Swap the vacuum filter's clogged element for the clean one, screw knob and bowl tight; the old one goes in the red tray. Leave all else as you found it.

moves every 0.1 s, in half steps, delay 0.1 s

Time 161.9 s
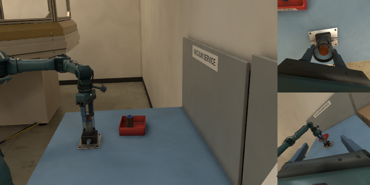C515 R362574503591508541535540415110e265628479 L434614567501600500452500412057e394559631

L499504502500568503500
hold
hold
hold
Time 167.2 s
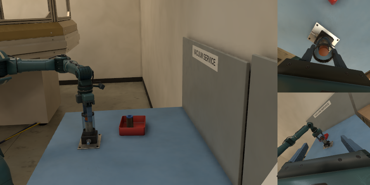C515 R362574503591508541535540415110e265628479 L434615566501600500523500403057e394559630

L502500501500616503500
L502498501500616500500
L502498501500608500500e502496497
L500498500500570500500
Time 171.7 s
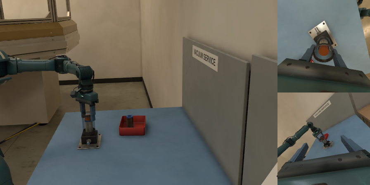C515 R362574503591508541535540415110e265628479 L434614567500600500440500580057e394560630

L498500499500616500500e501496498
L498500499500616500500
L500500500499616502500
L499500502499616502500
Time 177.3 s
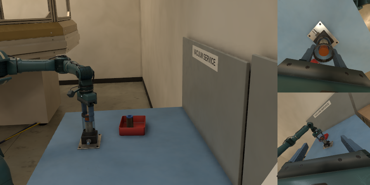C515 R362574503591508541535540415110e265628479 L434615567500600500459500591057e394560630

L500500500500612500500e500496500
L499500502500612500500
L499500502498612499500
L499500502498612499500
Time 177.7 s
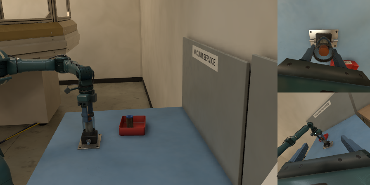C515 R362574502591508541535540415110e265628479 L434615566500600500546500589057e394560630

L499500502497612500500e499496504
Re501500498 L499500502499612502500
L499500502499612502500
L499500502499612502500
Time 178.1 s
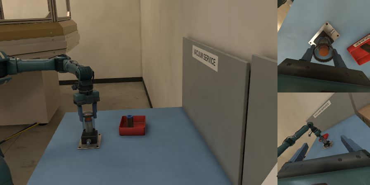C515 R362574503591508541535540415110e265628479 L434615566500600501596499528057e394559630

L499500502499612502500
L499500502499612502500
L499500502499610502500
L499500502499612502500e500498500
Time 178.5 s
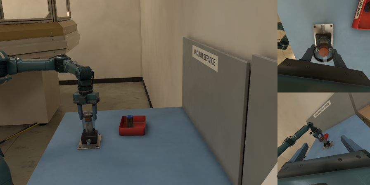C515 R362574503591508541535540415110e265628479 L434615566501600500591499459057e394560630

Re500500500 L500500503499612502500
L500500503499612502500e501496498
Re506504499 L502500501499612502500
L502500501500610503500e500492500
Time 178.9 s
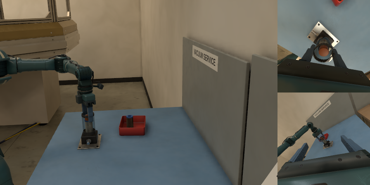C515 R362574503591508541535540415110e264627480 L434615566501600500534500406057e394559630

L502500501500594503500
L502500501500576503500
L502500501500546503500
hold
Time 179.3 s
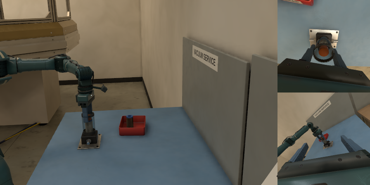C515 R362574503591508541535540415110e265628479 L434615567499600500484500401057e394559630

hold
hold
L500500500501508498510
L500500500501508498508
hold
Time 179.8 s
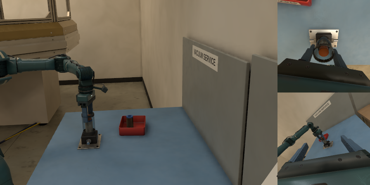C515 R362574503591508541535540415110e265628479 L434615567500600500482500402067e394559630

hold
L500490500498504499520
L500476500
L500456500500504500500
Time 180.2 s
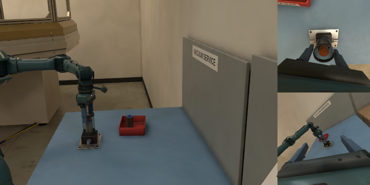C515 R362574503591508541535540415110e265628479 L434614567500600500479500402071e394558630

L500436500500506500500
L497426500500508500500
L493424503500508500500
L490434503497510493500
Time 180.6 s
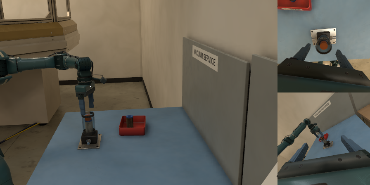C515 R362574503591508541535540415110e265628479 L434601567501600500475500403085e394554630

L490448503494514481500
L489460505493518473500
L488464503493520468500
L487466505494520467500
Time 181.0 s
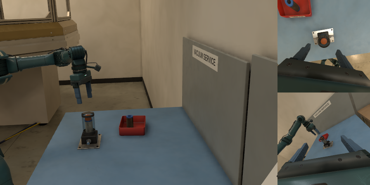C515 R362574503591508541535540415110e265628479 L431589568518598494463501407085e391552637

L484468506494520467500e477490543
L487470505497518470500
L488476503497514476500
L492484501497508483500
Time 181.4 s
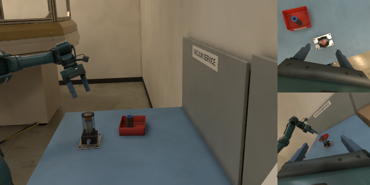C515 R362574503591508541535540415110e265628479 L428583569536593488453507412085e387550645

hold
hold
L500500500
hold
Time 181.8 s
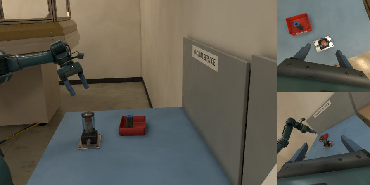C515 R362574503591508541535540415110e265628479 L428582569540591487451509413085e386550646

hold
hold
L502502501
L502502501500502500500
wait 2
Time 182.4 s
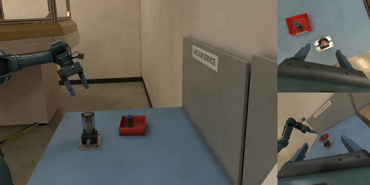C515 R362574503591508541535540415110e265628479 L428582569540591486450509414085e386550647

hold
hold
hold
hold
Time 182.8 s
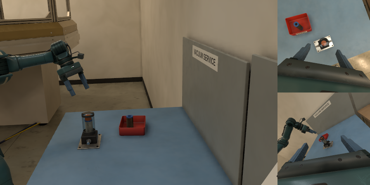C515 R362574503591508541535540415110e265628479 L428582569540591486450509414085e386550647

hold
hold
hold
hold
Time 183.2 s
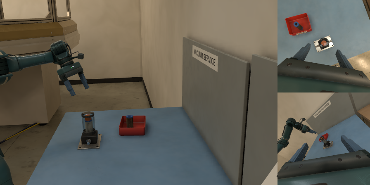C515 R362574503591508541535540415110e265628479 L428582569540591486450509414085e386550647

done
